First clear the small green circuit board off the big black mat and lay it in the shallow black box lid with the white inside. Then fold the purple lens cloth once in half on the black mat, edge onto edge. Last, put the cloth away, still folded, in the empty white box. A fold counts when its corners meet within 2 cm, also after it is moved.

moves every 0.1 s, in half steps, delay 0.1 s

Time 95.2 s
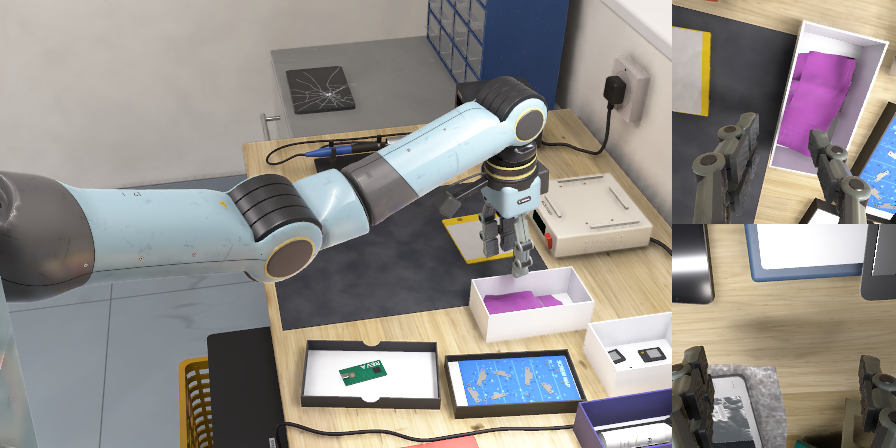C536 R576675282496600499514500401104e503641272 L552673469511599504528501404034e477630429

L490540510504518498500
L496548504
L497550500
L497542500
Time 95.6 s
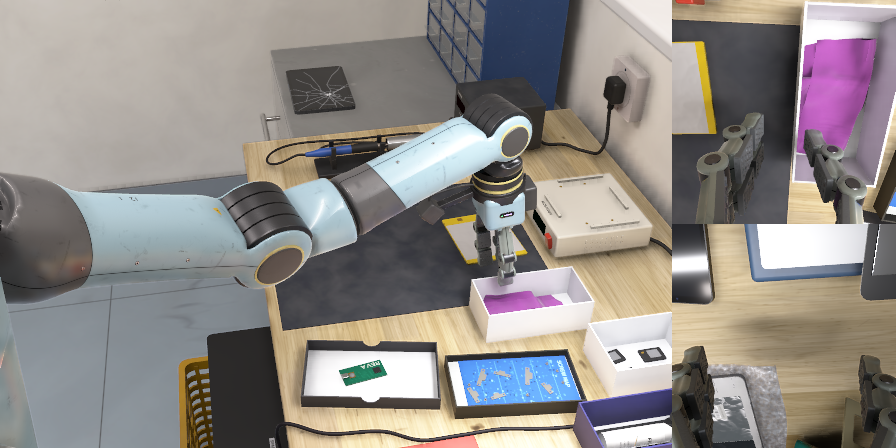C536 R576675282496600499514500401104e503641272 L551682471512599505517503402034e475633429

L497530503
L497518506
L495510506500500500500
L492504503499500501500
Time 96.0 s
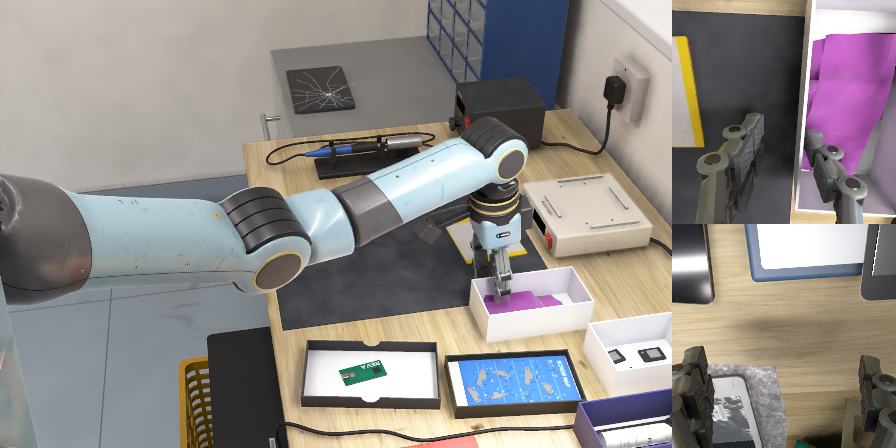C536 R576675282496600499514500401104e503641273 L550688472512599505518503402034e475634429

L489502500500500503500
L489502500500500503500
L487502499500500503500
L487502499499500504500
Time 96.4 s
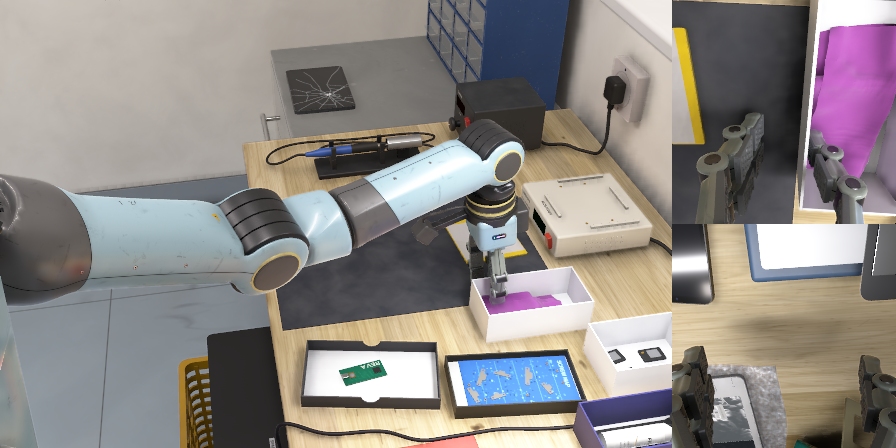C536 R576675282496600499514500401104e503641272 L549688472511599505517503402035e473635429

L487500499
L489500500499500504500
L492500500
hold
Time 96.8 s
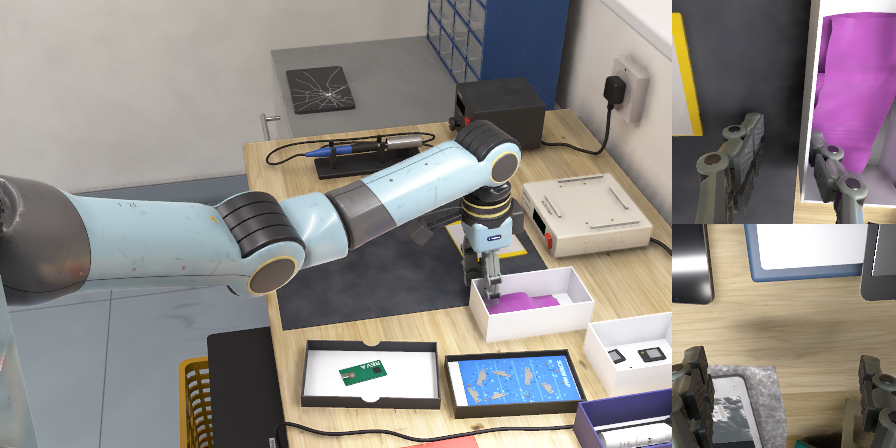C536 R576675282496600499514500401104e503641272 L547689472508600504517503402035e473635430

hold
hold
L498492496
L500484492
L503466491501502499500
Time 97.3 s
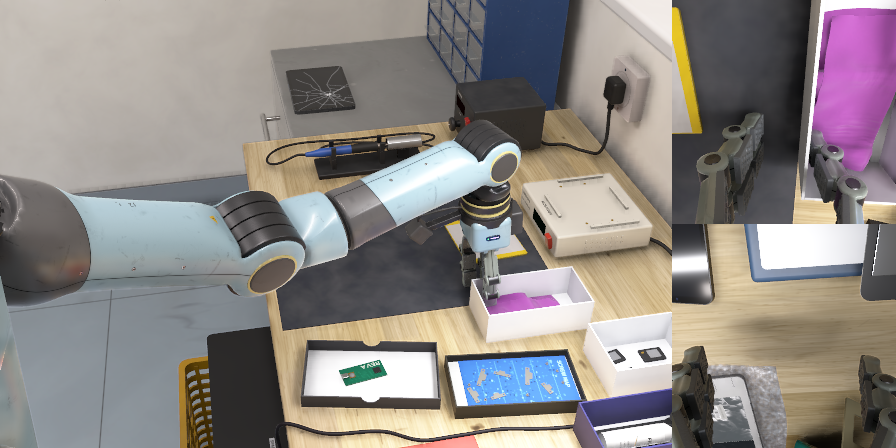C536 R576675282496600499514500401104e503641273 L546687471508600504517503402034e472636430

L505448491
L505436494500500500500
L507438493500496500512
L512452490497484500500
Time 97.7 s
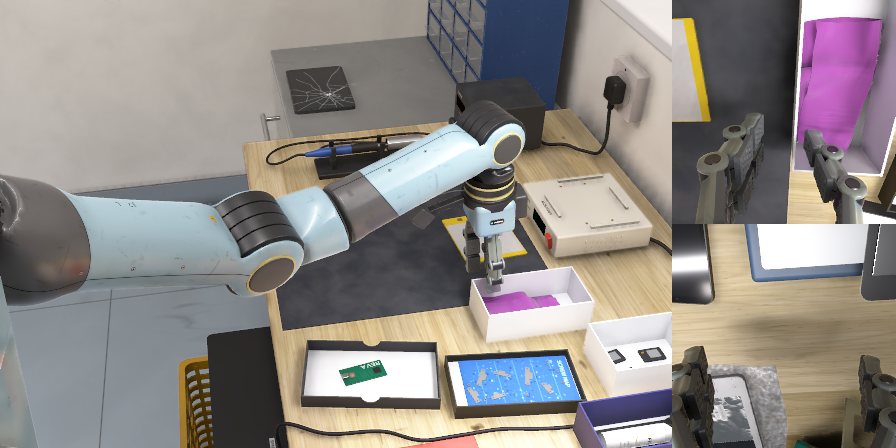C536 R576675282496600499514500401104e503641272 L547678470508600505517503402034e474634430

L516470483496470499524
L521478478494462500500
L520482475496462499516
L522480477496462499500
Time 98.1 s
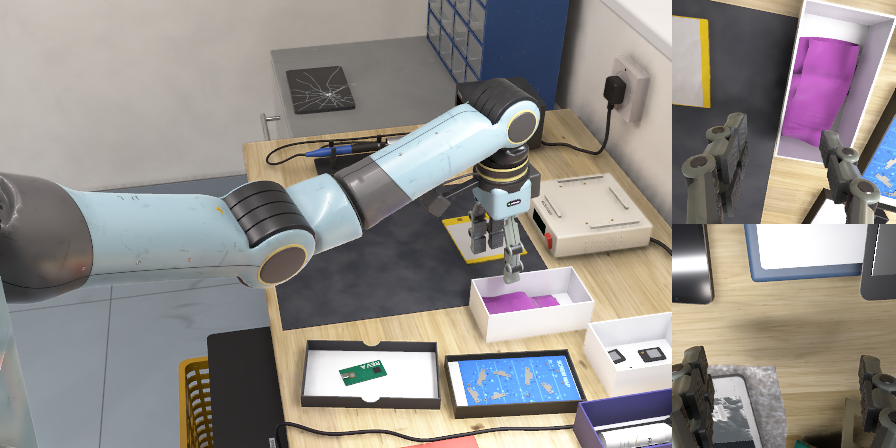C536 R576675282496600499514500401104e503641272 L551671466508600503540500408064e478630428

L519482477497464500517
L521478478497464500500
L522480477496464499518
L522480477496462499500
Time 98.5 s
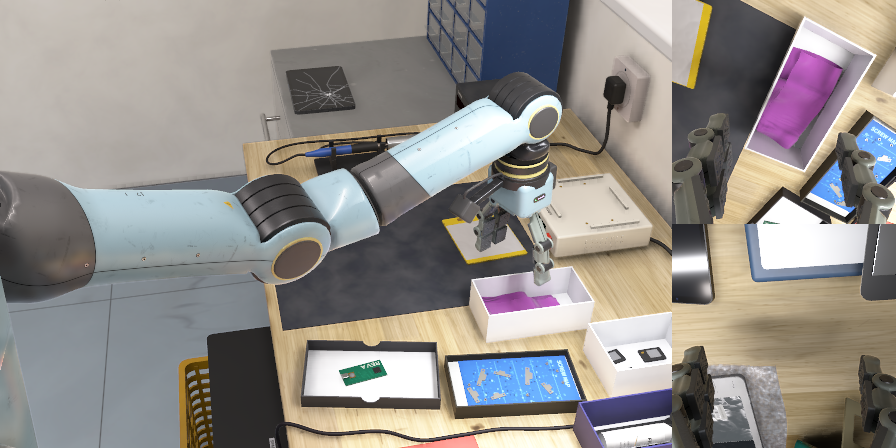C536 R576675282496600499514500401104e503641273 L555668462507600503559498419083e482626425

L521482478494464500513
L516484480496468499500
L514486485499476499500
L505492491500486500500
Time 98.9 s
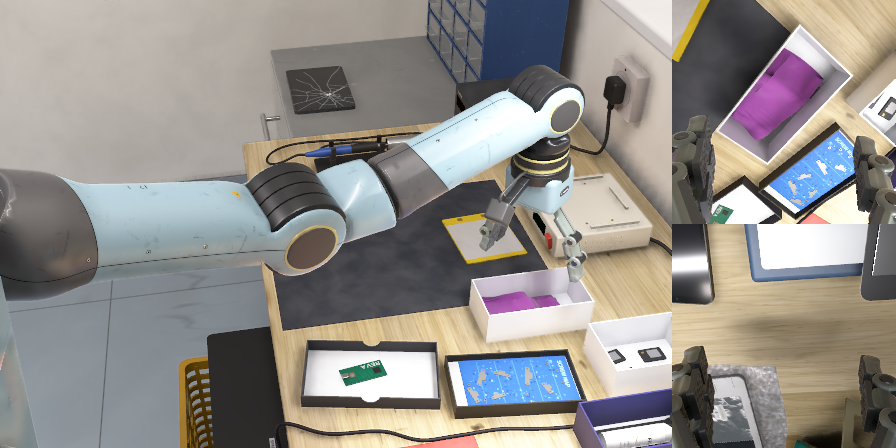C536 R576675282496600499514500401104e503641273 L559665458507600502578495437100e485622422

hold
hold
hold
hold
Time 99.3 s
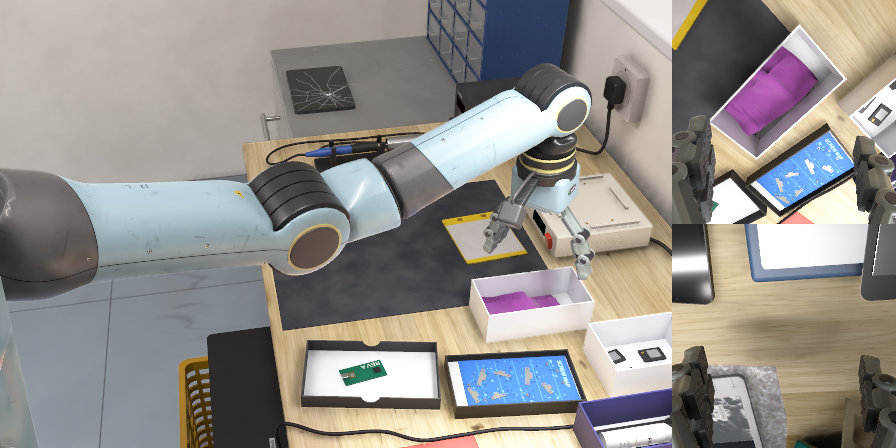C536 R576675282496600499514500401104e503641273 L560664457507600502579496439100e485622422

hold
hold
hold
hold
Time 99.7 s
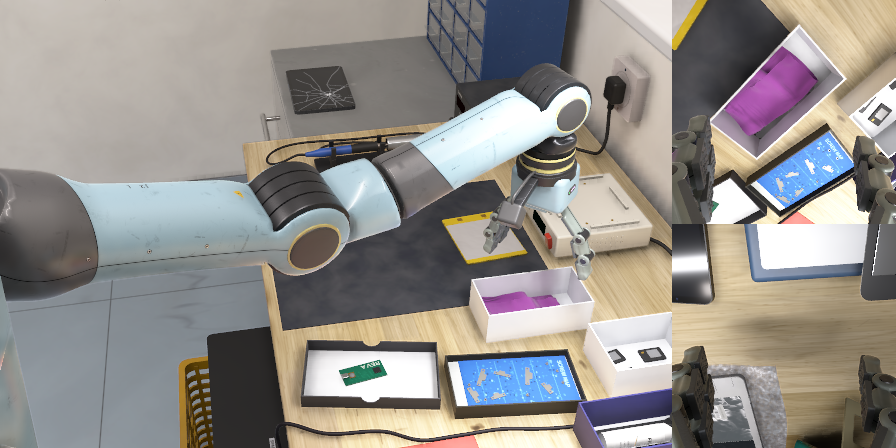C536 R576675282496600499514500401104e503641272 L560664457507600502579496439100e485622422

hold
hold
hold
hold
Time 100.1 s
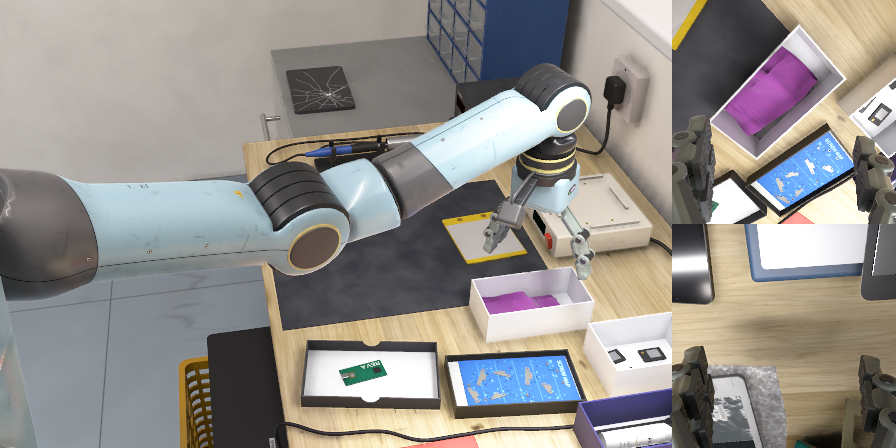C536 R576675282496600499514500401104e503641272 L560664457507600502579496439100e485622422

done
